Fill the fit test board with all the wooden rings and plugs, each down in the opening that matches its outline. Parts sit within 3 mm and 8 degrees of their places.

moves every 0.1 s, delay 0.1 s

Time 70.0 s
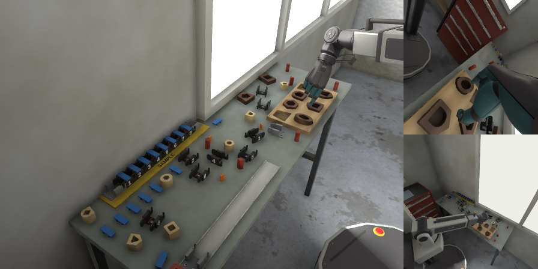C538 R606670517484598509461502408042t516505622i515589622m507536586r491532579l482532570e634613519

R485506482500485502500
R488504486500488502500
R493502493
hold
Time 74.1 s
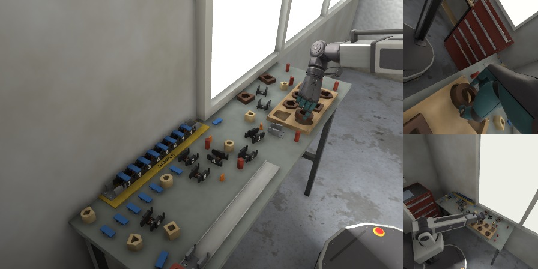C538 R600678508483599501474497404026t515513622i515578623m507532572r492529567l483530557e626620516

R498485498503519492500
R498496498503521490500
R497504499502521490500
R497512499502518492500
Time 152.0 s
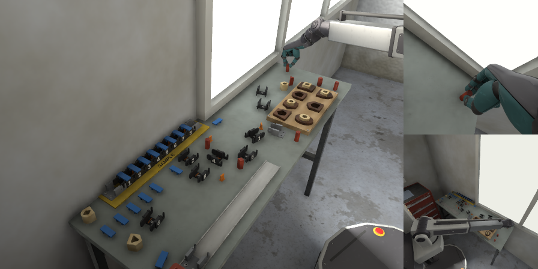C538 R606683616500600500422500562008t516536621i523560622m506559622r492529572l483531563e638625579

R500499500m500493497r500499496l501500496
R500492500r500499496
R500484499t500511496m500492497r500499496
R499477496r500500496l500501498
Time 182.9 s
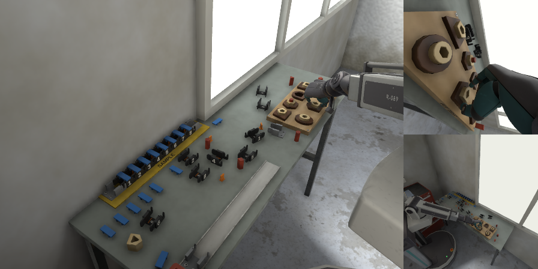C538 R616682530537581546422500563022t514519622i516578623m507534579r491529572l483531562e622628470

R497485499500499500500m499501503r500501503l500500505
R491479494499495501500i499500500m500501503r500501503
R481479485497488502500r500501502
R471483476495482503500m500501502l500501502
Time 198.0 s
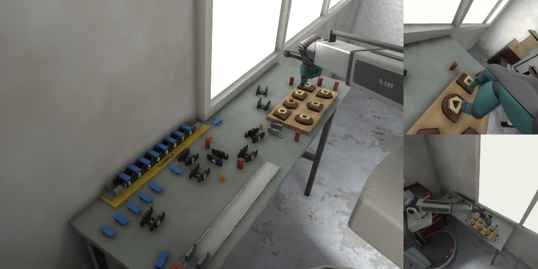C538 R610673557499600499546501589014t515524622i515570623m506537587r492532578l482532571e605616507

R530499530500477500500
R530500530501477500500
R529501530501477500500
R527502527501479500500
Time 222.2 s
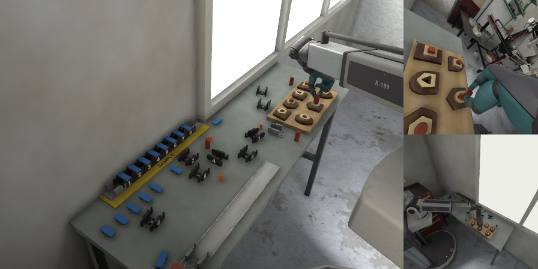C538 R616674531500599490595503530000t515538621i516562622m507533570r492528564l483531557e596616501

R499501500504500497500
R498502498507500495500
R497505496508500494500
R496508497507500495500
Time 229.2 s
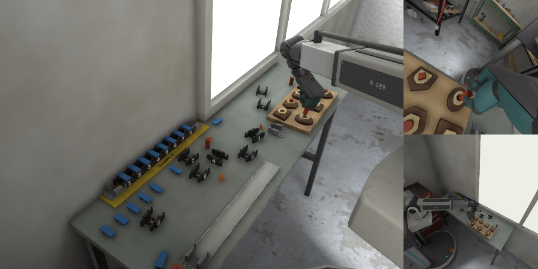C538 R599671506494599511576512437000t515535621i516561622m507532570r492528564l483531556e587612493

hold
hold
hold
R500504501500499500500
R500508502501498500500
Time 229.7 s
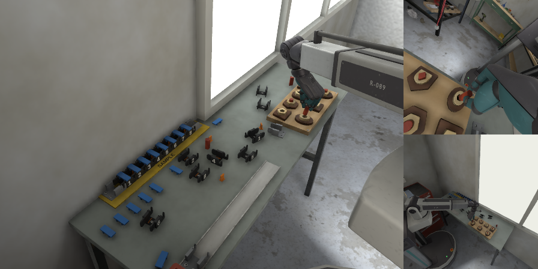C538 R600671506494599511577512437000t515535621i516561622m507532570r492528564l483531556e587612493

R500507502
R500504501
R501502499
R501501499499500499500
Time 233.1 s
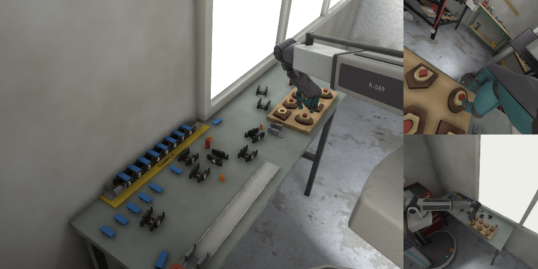C538 R599673507500600499578499438012t515526622i515569623m506536587r492531578l482532569e584617500

Rt500469500i505528496m500557531
Rt500477498i506519496m500550517
Rm503535503l500501501
Rm502517499
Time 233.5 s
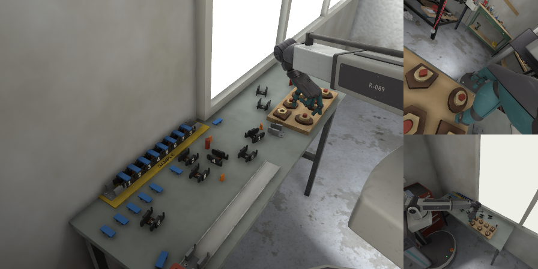C538 R599673507500600499578499438085t514495624i521600620m505588624r492531578l482532570e584617500

Rm501508499
R498500500500499500500t501501500i500498501m500498500l500500501
R490499497500494500500t501505500i500495502m500492500
R479498492500487500500t500508500i500492502m500489500
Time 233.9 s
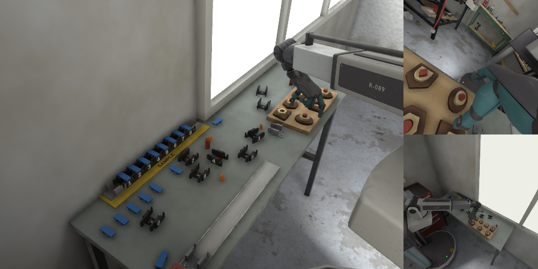C538 R599673507500600499578500438093t515490622i523603619m506604623r492531578l482532570e583617499

R467497487500481500500t500510500i500491503m500489500
R459496485500476500500t500510499i500490502m500489500
R452496482500471500500t500510500m500489500
R448496480500469500500t500510500i500492501m500489500
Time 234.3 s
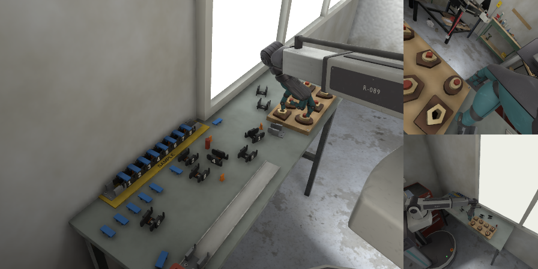C538 R586672502500600499592499460075t515501622i523592622m506590623r492531578l481532570e570615489

R446496479500468500500t500510500i500491500m500489500
R445497480500467501500i500489500m500489500
R446499480500467501500t500506500i500489500m500489500
R446500480500468501500t500506500i500489500m500495500
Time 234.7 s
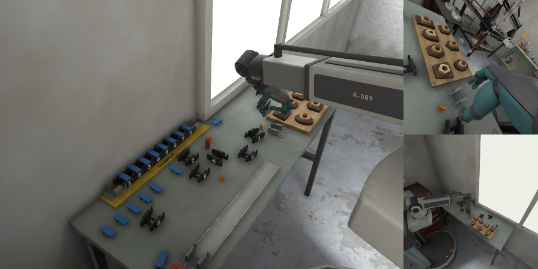C538 R564670494501600499600499507051t515513622i523581623m506576623r492531578l482532570e551614469

R446500479500468501500t500507500i500495500m500496500
R446501480500468501500t500508500i500495500
R446503480499467501500t500508500i500497500
R448504481499468501500t500500499i500496500m500498499l501500500
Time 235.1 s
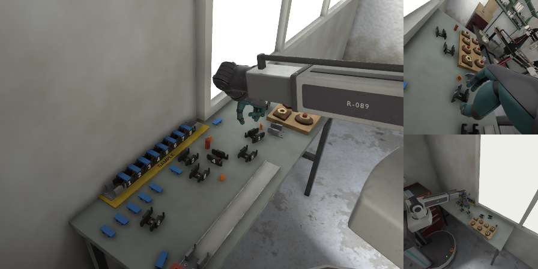C538 R541670484501600500585499552035t515520622i523572623m506569623r492531578l481532570e537614451

R450504481500469501500t500505498i500495499m500496498r500500497l501500498
R453504482500471501500t500502500i500499500m501500500r500501500l501500500
R459504485499475501500t500504500i500499500m500499500r499500500
R467505489499480501500t500507499i500498500m500498500r500499498l501500499
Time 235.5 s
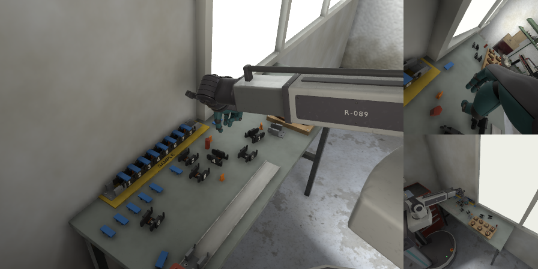C538 R519672476501600500553499585026t515526621i523566622m506567622r492531577l482532569e527615437

R475505492500485502500t499500500i500501500m500501500r500500501l500501501
R482505494500489502500
R491503498500494501500t500497501m500503501
hold
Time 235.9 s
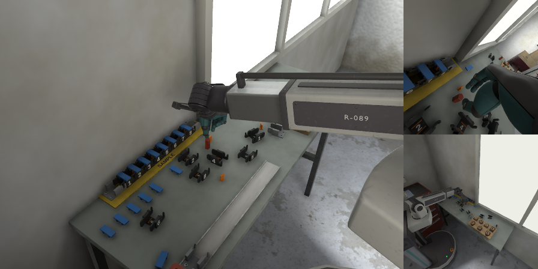C538 R507674471501600500532500595025t515528621i523567623m507568622r492531578l482532570e523616432

hold
Rr500500499
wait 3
R501499502
hold
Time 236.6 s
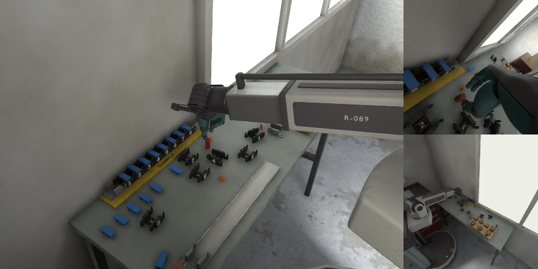C538 R507674471500600500530500595027t515526622i523568623m507569623r491532578l482533570e523617432

R501500501
hold
hold
R500509501t500504500i500498500m500496500
R500517501t500507500i500494500m500492500
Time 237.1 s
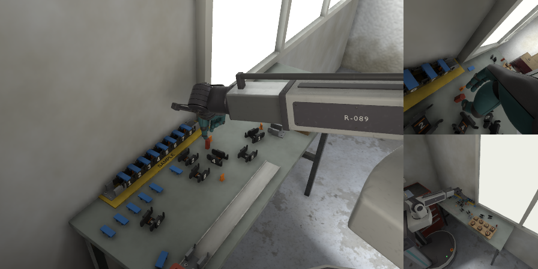C538 R507674471500600500530500595027t515526622i523568623m507569623r491532578l482533570e523617432

R500521501t500507500i500491499m500494500
R500519501i500495500m500494500
R500511501t500504500i500497500m500495500
R500504501t500504500i500499500
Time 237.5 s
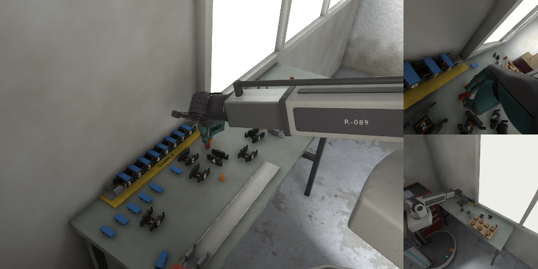C538 R507682471500600500530500595013t515533622i523561622m506562623r491532578l482533570e523623432

Rt500500499i500501500m500499499
Rt500508497i499498500m499496498r500499498l501499499
Rt501515494i499494499m499492496r500499496l501499496
Rt502519492i499491498m499489495l502499496
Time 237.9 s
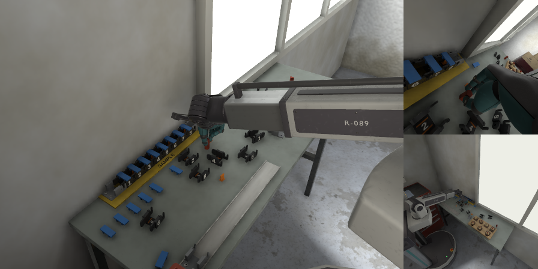C538 R506683471500600500530500595011t515534622i523561623m506560623r491532578l482532570e522624432

Ri499491497r500499496l502499496
Rt501515494i499492498m500490496r500499496l502500496
Rt501512496i499493498m500492497r500499496l501499496
Rr500499496l501499496
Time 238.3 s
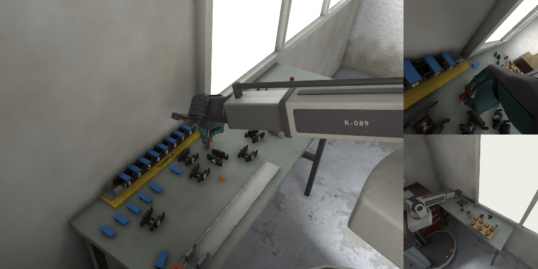C538 R506683471500600500530500595007t516537621i524560622m506559623r492530574l483531565e522624432

R501498501r500499496l500499496
R501492501r500499496
R501484502r500499496l500500498
R505476504499500500500r500499496l501501498
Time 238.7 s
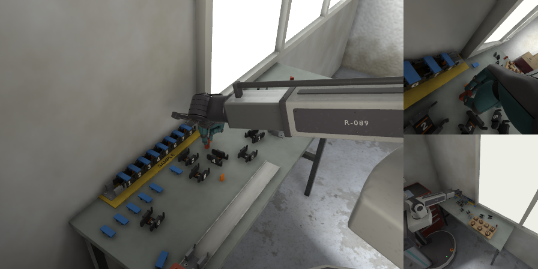C538 R507681471500600500530500595008t516536621i524559622m506558623r492529569l483530560e523623432

R512471508
R525470516499500501500r500500497l500501499
R539473525498499501500
R549483531498499501500
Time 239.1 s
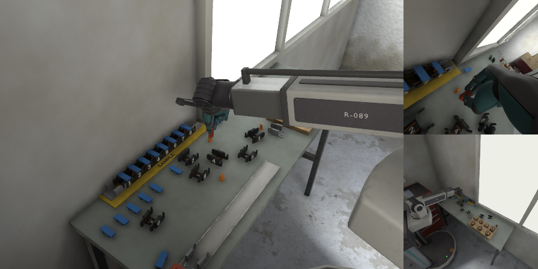C538 R512670475500600499530501595008t516536621i524559622m506558623r492528566l484531557e528613435

R555491535498499502500t501515494i498493498m500492496r500501497
R557496536498499502500t501517493i498492498m500491496
R557498536498499501500t501519492i498491498m499490496
R558500537498499501500
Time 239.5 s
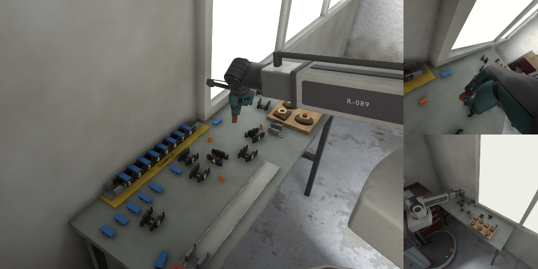C538 R534665488497600495528506596008t516536621i523560622m507558623r492529564l483531557e549607447

R558502537498498501500t501518493
R557503536498498501500t501516494i499493498m500491496
R554504535498499501500t501515494i499494498m500492496
R548505531498500501500t501513495m500493497
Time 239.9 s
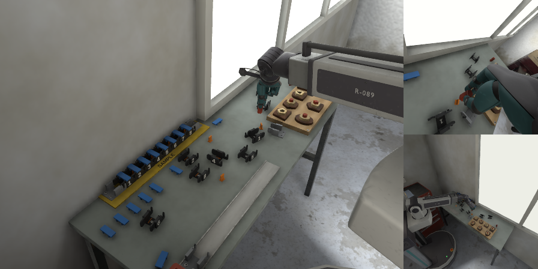C538 R558665503495599491525510596007t515536622i523559622m505558623r492529564l483531557e571606460

R540506526498500500500t501512496i499495499m500494497
R531506520499499500500t500511496i499496499
R524507516
R516509511500500500500t500510496m500495498
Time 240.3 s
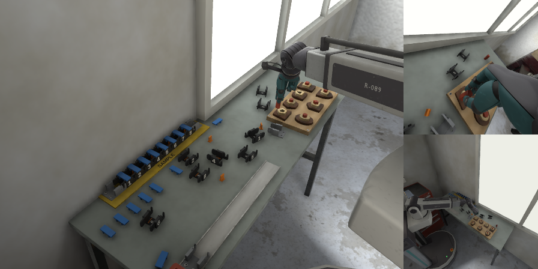C538 R575667515493599488524513596008t515535622i523559622m506558623r492529564l483531557e586608471

R509510507t501511496
R505506503t500509497i500497499
Rt500508497m500495498
hold
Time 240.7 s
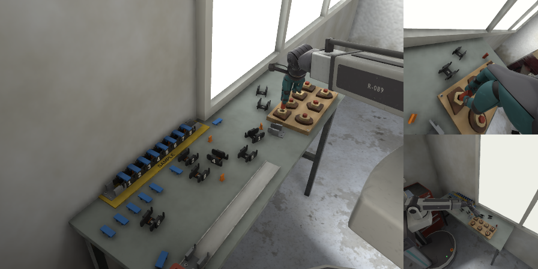C538 R581671518493599488524514596008t515535622i523559622m506558623r492529564l483531557e590611474

hold
Rm500496498
R499501501
hold
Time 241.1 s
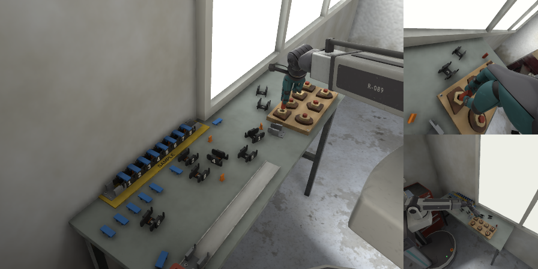C538 R581671518493599488524513596009t515535622i524559622m506559623r492529564l483531557e590611473

R499500500
R499500500t501509497i499497499m500495498
hold
Rt501510497i499496499
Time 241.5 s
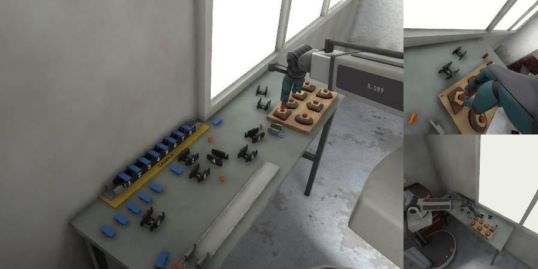C538 R580671518493599488524513596009t515535622i524559622m506559623r492529564l483531557e589611473

Rt501513495i499494498m499493497
R499504500501500498500
R498508500503500496500t501513495m499492497
R498508500502500496500m500492497
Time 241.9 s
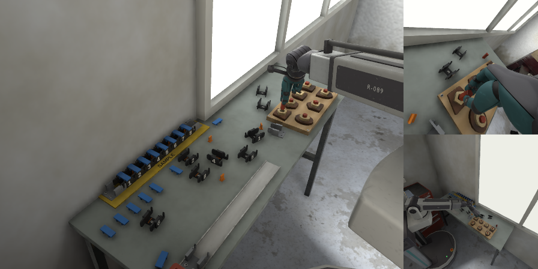C538 R580672517495599489524512596008t515536621i524560622m506559623r492529564l483531557e589611473

R499504501
R500502502500500500500
R500501503501500500500
R499501501505500499500
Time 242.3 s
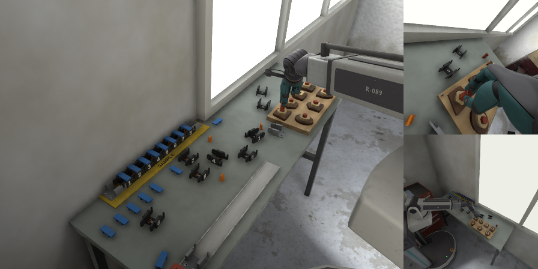C538 R580674518497600491524510596008t515536621i524559622m506558623r492529564l483531557e587614473

R499503497509500498500
R499506495509500497500t501514495i498493498
R498509496507500497500t501516494i498492498m499491496
R498511499504500499500t501517493i498491498m499490495
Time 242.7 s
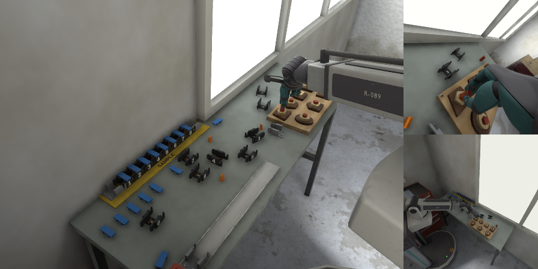C538 R580675517501600501525498597008t515536621i523560622m506558623r492529564l483531557e586616467

R499512500t501512495i499493498m500492496
R500508500
Ri499494498m500493497
Rt501511496m500494498
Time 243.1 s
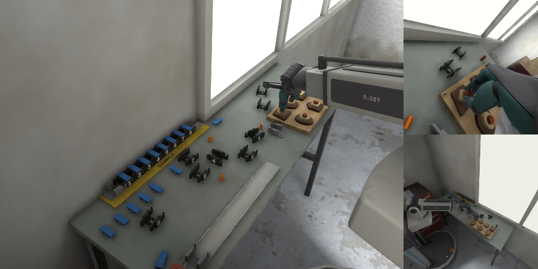C538 R579679517501600504524496597008t515536621i524559622m507558623r492529564l483531557e585621466

Ri499495499
Rt500509497m500495498
R500500501t500503499i500498500m500498499r500500499
Rt500499500i500500499m500500499r500500501l501500500
